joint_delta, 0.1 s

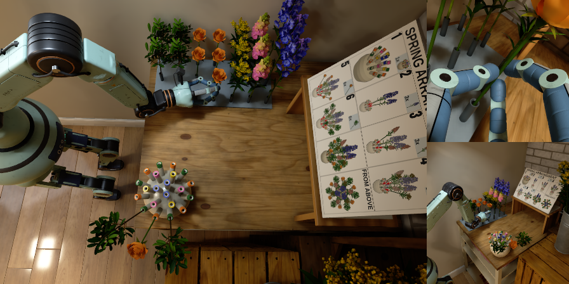R joints -10 40 116 -9 -70 92, 624 164 108, 94 33 -10, 33 -94 -2, 9, tips 0 -7 144, 12 9 147, -14 8 146. Torso joints 204. Base. Camera 588 -324 955, 4 32 -95, 100 1 4

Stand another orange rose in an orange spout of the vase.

R499466510499524503491t500507496i497492497m502495498 B500500500
